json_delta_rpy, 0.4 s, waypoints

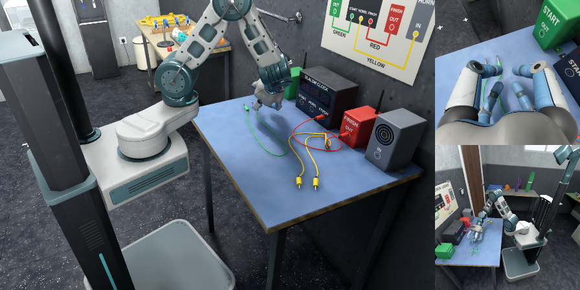R 578 30 70, 41 61 -68, 28 -79 -54, 33, tips 0 -26 157, 27 0 157, 0 26 158, -26 0 157. Base. Camera -185 -718 614, 47 66 -58, 80 -60 -4

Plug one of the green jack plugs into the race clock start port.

{"arm": {"position": {"x": -3.1, "y": 35.4, "z": -4.9}, "rotation": {"roll": 1.2, "pitch": -3.3, "yaw": 12.5}, "index": {"index_x": 0.3, "index_y": 0.0, "index_z": 0.1}, "middle": {"middle_x": 0.0, "middle_y": 0.7, "middle_z": -0.8}, "ring": {"ring_x": -0.1, "ring_y": 0.0, "ring_z": 0.0}}}
